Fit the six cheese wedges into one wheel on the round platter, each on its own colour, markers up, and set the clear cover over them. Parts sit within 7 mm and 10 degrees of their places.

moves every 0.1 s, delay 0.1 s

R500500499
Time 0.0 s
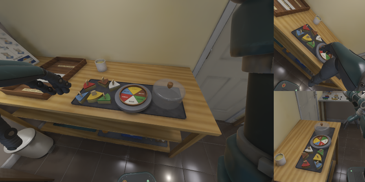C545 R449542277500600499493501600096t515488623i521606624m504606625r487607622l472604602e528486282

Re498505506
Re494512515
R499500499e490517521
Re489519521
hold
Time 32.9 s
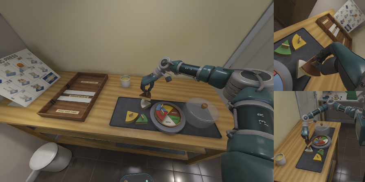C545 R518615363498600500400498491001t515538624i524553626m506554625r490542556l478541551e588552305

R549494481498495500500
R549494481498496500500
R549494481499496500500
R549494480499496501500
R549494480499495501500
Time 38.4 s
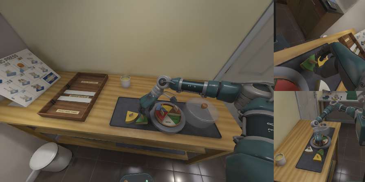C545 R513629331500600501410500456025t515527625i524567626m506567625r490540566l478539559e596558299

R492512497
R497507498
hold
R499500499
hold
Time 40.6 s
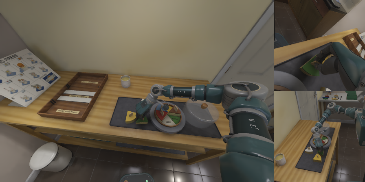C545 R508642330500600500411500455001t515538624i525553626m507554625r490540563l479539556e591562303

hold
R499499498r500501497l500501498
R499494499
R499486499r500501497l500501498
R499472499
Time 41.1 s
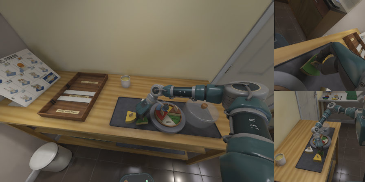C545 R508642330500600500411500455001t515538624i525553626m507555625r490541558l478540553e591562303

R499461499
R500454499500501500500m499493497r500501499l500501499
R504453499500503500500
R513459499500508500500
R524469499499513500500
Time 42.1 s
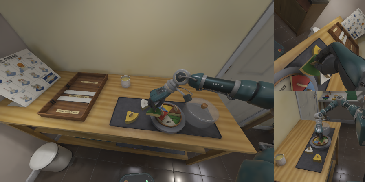C545 R528613330499600500400499491001t515538624i525553626m507555625r490542556l478542551e611550281

R551496500499528500500
R551496500499528499500t503515495r499501499
R550497499499528499500
R545502499499525499500
R538508499500521499500
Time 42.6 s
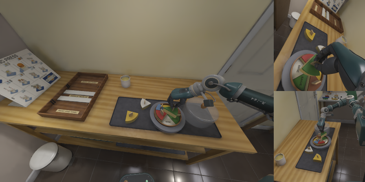C545 R555611330498600499409499541001t515538624i525553626m506555625r490543556l478542551e622555255

R527518499500515499500
R516524499500509500500
R506523499
R501516499
R498508499500500499500
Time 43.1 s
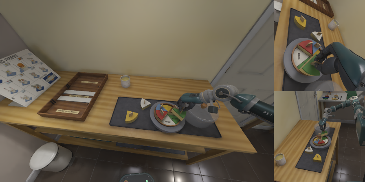C545 R568620331497600498421499562001t515538624i525553626m506555625r489543556l478542551e623558246

hold
hold
R499499498
R499500499
R498505499501504500500
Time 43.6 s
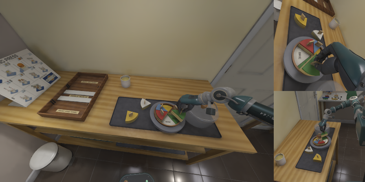C545 R568623331498600498421500562001t515538624i525553626m506555625r489543556l478542551e624558246

R496509499501507499500
R493512501t504515495
R490512504
R490510504
R493506503
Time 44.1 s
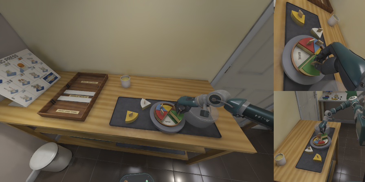C545 R566628332499600499425500566001t515538624i525553626m506555625r489543556l478542551e623558249

R496505500
R498506498
R500508497
R500508498
R499507498
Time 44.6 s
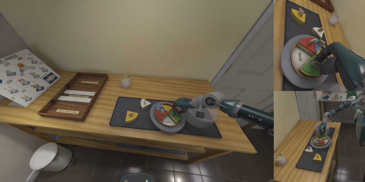C545 R565632333499600499425500566001t515538625i525553626m506555625r489543556l478542551e623558251

R499505499
R499502499
hold
hold
Rt502508498i498495499m500497499
Rt500499500i500499500m500499500
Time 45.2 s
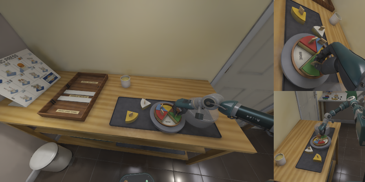C545 R565634333499600499425500567001t515538625i525553626m506555625r489543556l478542551e623558252

Ri500501500m500501500
R499500498t500499500i500503500m500502500
R499499498t500499500m500503500
R498497499t500498500i500503500m500503500
R498491499t500492500i500510500m500508500r500499504l501498502
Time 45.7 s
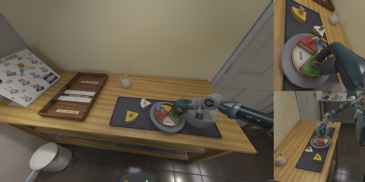C545 R565634332499600499425500567005t515536625i525556626m507557626r489543556l478542551e623558252

R497486500t500491500i500512500m500509500l500499503
R494479502500499500500i499508499r500498507l501498506
R489475505500497500500l500500504
R479479511500493500500r500501503l500500502e496493519
R469487518501489500500r500500502l500500502
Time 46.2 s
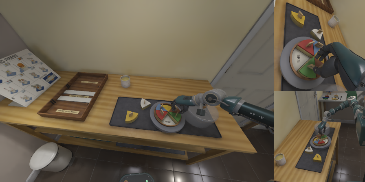C545 R563626334499600499424500565025t515527625i524567625m507567625r490541563l478540557e623557252

R461496524501486500500r500500502e485488547
R456502527501484500500e480488553
R454503528501484500500r500499501l501500501e475493555
R455504526501484500500r500499501e472498551
R455504526501484500500e468502550
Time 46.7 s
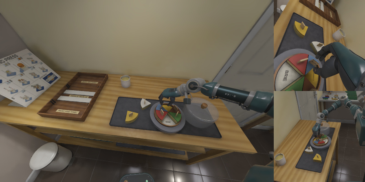C545 R544624346499600500410499544026t515526625i524567625m507567625r490541565l478540559e614552276

R455505526501484499500
R455505526500484500500
R458507525500485500500
R466511520501488500500
R475515514501491500500
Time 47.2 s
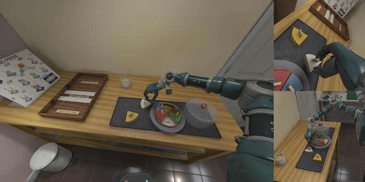C545 R521628360500600500401500517026t515526625i524567625m507567625r490540566l479540559e596556299

R486515507501495500500
R493512502501498500500
R498507499
hold
hold
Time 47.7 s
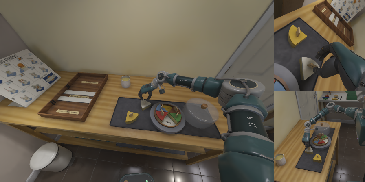C545 R514635365500600501400500508026t515526625i524567625m507567625r490540566l479540559e588561305

hold
R498505499500500500500t500504500i500498500m500497500
R499511499t500507500i500496500m500494500
R499516499i500495500
R499516499t500506500i500495500m500494500
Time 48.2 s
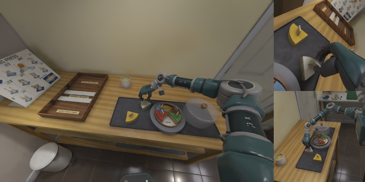C545 R515638365500600501400499508017t515531625i524564625m507563626r490540566l479540559e587562306

R499513498t500506500i500495500m500494500
R499508498t500506500i500495500m500494500
R499504498t500506499i500495500m500494499
Rt500501499i500495500m500494499
Ri500495500m499499499
